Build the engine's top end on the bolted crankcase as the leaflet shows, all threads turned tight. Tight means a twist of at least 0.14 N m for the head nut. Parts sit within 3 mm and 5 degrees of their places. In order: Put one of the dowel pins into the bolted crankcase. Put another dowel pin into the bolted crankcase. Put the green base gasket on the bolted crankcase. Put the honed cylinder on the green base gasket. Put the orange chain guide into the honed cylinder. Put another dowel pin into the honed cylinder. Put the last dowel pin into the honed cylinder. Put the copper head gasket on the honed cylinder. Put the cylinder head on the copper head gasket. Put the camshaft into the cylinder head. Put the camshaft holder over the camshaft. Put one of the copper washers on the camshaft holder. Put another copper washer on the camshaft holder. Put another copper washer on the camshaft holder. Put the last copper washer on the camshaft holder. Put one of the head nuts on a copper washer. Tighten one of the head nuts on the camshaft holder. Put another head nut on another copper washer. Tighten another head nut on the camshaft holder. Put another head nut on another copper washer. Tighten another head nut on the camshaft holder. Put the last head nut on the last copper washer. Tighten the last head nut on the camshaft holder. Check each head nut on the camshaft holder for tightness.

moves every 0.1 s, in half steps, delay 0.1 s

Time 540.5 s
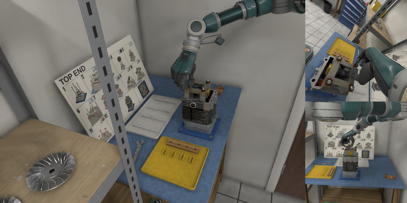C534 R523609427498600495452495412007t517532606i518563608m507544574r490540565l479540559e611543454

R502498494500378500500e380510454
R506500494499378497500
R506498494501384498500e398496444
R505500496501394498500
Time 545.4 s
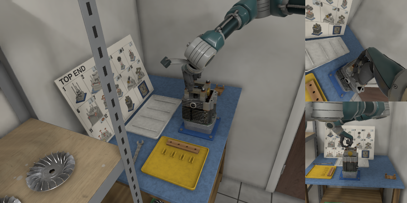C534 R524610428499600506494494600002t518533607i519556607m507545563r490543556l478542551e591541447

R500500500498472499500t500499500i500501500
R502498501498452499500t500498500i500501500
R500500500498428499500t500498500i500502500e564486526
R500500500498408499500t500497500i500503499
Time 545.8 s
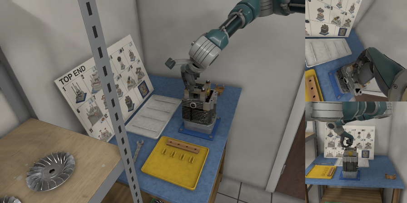C534 R524610428499600506475494597005t518532607i518558608m507545563r490543556l478542551e595540449

R500500500498392499500e603482530
R500500500497386501500t499498500i500501500
R499502497497396501500
R499502494497410501500t499501500i499502501m500499503r500498502l500499502e559484505
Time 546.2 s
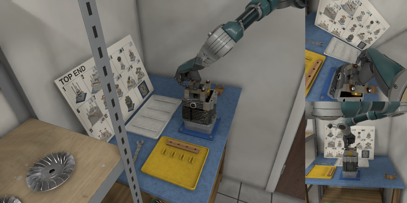C534 R524610429497600503417495555009t518529607i518560607m507545563r490543556l478542551e614537455

R498498492497418501500t500502499m500499506r500499504
R499496494497430501500t500502500r500499505l501497505e517474499
R499496497498442503500m500500506r500499506l501498506
R498496499498450503500t500501500m500500505r500499505
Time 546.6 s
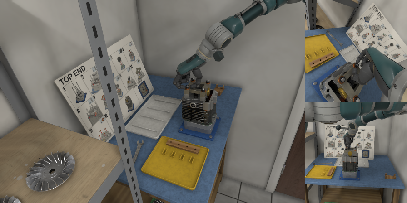C534 R524610428497600500400497499008t518530606i518563608m507544568r490542560l478541553e622533456

R498498499499452502500m499500504r500499504l501500503e502512501
R498498496499450502500m499500503
R501500496500444500500l501500501
R501498496500440500500r500500501
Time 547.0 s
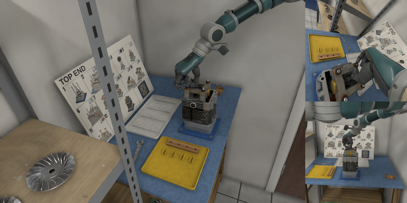C534 R523610428496600498407495463007t518531606i518563608m506543573r490540565l478539559e622534456

R500498493497436501500
R500498493497428501500
R500498493500408500500e431524488
R500498493500390500500
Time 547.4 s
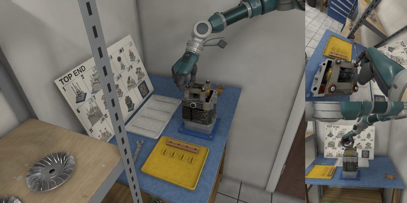C534 R523610427497600496435495425007t518531606i518563608m506544574r490540566l479539559e616541455

R499498494497382501500
R502498494498380499500e386512455
R504498493500378500500
R505496496501382498500e396500443
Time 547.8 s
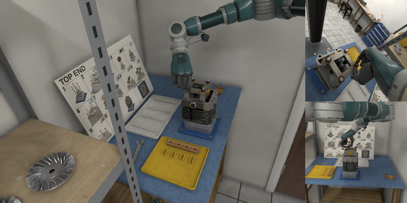C534 R523610427500600494512494401007t518531606i518563608m506543574r490540566l479539559e595545449

R505498496501392498500
R504498498503408499500e437494458
R503498499503432499500
R503498499504458498500
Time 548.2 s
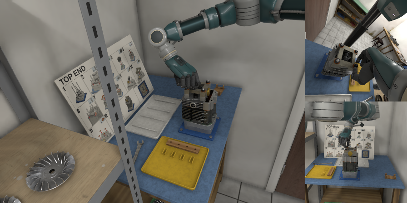C534 R524610426504600495579494439007t518531607i518563608m506544574r490540566l479539559e578544439

R503500499503480499500
hold
hold
hold
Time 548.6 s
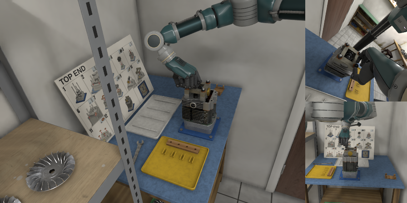C534 R524610426505600497589495455007t518531607i518563608m506544574r490540566l479539559e575544437

R502498497503502499500t500504500i501496500
R502498497500506500500t500505500i501495500
R501500498500510500500t500503500i501495500
R501500498500514500500t500499500i501494500
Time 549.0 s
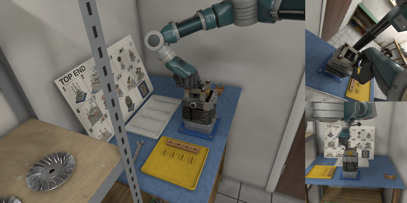C534 R524610426505600497588495453003t518533607i519559608m506544574r490540566l479539559e576544437

R502500497502526501500t500499499i500498499e506502506
R502500497502544501500t500503498i500496497m500500499r500500499l500500499
R499500497500566500500t501507497i501495496m500500497r500500497l500500497
R498500499500586500500t501506497i501496497e550504533
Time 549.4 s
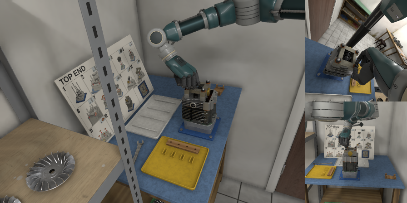C534 R524610426504600497577495437003t517532606i519557608m506544574r490540566l479539559e578544439

R500500500502602501500t501504498i500497498m500500497r500500497
R500500500502614501500i500496498m500500497r500500497l501501498e594496550
R500500500502620501500t501504499i501495498m500500497l501501498
R500500500502620501500t501504498i501494497m500500497r500500497l500501498
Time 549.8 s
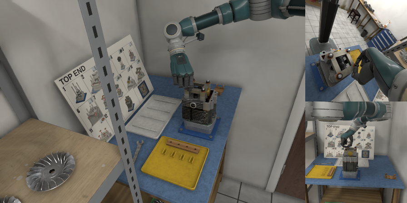C534 R523610427501600495505495400001t518534605i518558607m506544569r491540562l479540555e593544448

R500500500501614503500t501505498i501493497m500500497r500500497l500500498e609484532
R502500501501608503500m500500497l500500498
R502498501501590503500m500500497r500501497l500500498
R500500500501568503500l500501498e544476506
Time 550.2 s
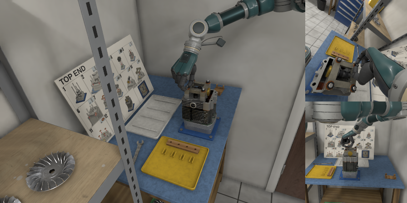C534 R523610427497600496431495428001t518534606i518558607m506544565r491540559l479540553e615541455

R500500500502556501500m500501498e519460501
R503500499502552501500r499501499l500501499
R503500499502550501500e508474498
R503500499500550500500e512492501
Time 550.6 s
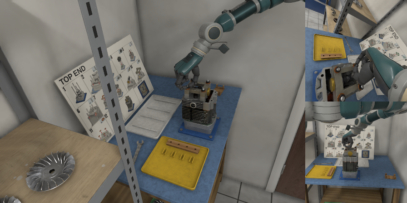C534 R523610428495600498408495462002t518534606i518557607m506545563r490541557l478542551e621533455

R503500499500550500500r500502499
R501500498502552501500
R501500498503552499500
R503500499500556500500
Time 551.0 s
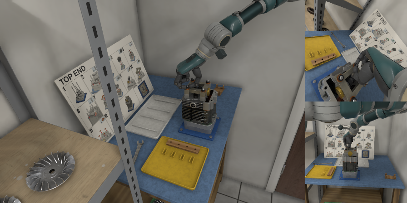C534 R523610428495600500400495498002t518534606i519557607m506545563r490543556l478542551e622532456

R503500499500572500500
R503498499502586501500e451510494
R501498498502600501500
R501498498502612501500
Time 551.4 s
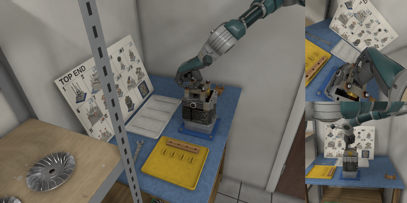C534 R524610428496600502414495551002t519534606i519557607m506545563r490543556l478542551e617536455

R501498498503612499500
R501498498503604499500
R502498497501582498500e423504471
R503498499501558498500
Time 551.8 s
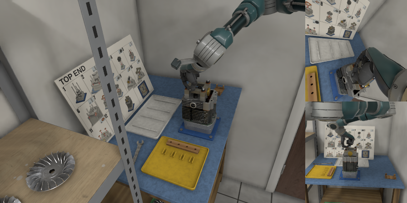C534 R524610428498600505474494596002t518534606i519557607m506545563r490543556l478542551e598540450

R503498499501532498500
hold
R501498498498504499500
hold
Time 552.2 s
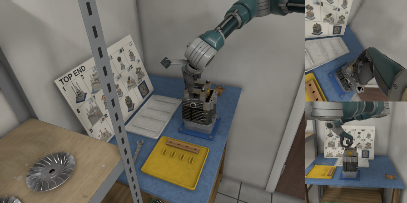C534 R525610428499600506494494600002t518534606i519556607m506545563r490543556l478542551e590540447

Rt500506498
R500498500498496499500t500503499i501497499
R500500500498490499500t500499500i500500501
R502500501500478500500i500501500
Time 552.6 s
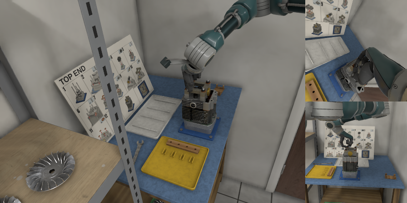C534 R524610428500600505493495600003t518533607i519557608m506545563r490543556l478542551e590540447

R502500501498462499500t500498499i499502499
R500500500498440499500t500498500i500503499
R500500500498416499500t500497500
R501500498498398499500i500502500e595480530
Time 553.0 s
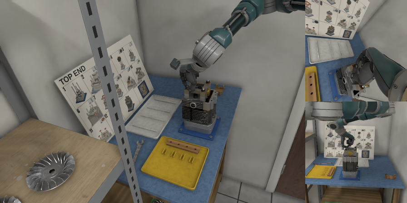C534 R524610428498600505460494592007t518530607i518559607m506545563r490543556l478542551e597539450

R501502498498386499500
R498500496497390501500t499499500
R498498496497404501500t499501500i499502500m500499503r500498502l500499502e568480509
R499498494497416501500t499502500m500499507r500499504l500499503
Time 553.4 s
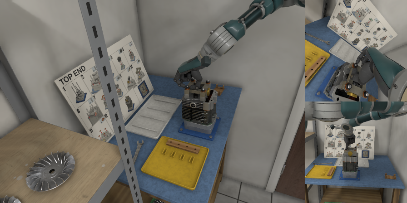C534 R524610429496600503408496538009t518529606i518561607m506545563r490543556l478542551e616536455

R497498493496426502500m500498507r500497505l501497504
R499498494496438502500t500502500m500500506r500499506l501499505e507472497
R499496497498448503500m500500504r500499506l501499505
R497498498499452502500m500501503e498494499
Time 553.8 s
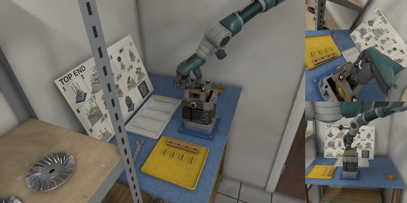C534 R524610428496600500401496489009t518530607i518564608m506543571r490540562l479539556e621531455

R497498498499454502500e505524503
R497498498499450502500
R497500498499444502500m500500501l500500501
R495498497499440502500
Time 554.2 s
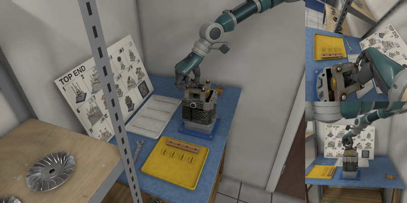C534 R524610428496600498411496455009t520529607i518563608m506544573r490540565l479539559e621533455

R495498497498438503500
R495498497497424501500
R499498494498402499500r500500501e423526485
R500498493497386501500
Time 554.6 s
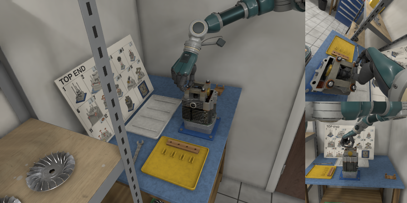C534 R523610428497600497438496422007t518531606i518563608m506543574r490540565l478539560e615540455

R501498491497380501500e383516463
R503498492497378501500e378510452
R502498494498378499500e386508443
R503498495499386497500
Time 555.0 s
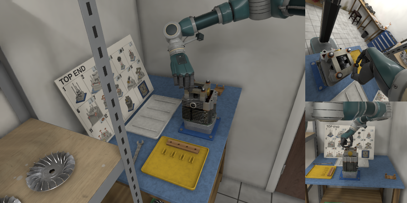C534 R523610427501600495530495405006t518532606i518563608m506543574r490540566l478539560e593543448

R503496495501396498500e425500450
R505496496500414500500
R504496498501440498500
R502498497501466498500e476492482
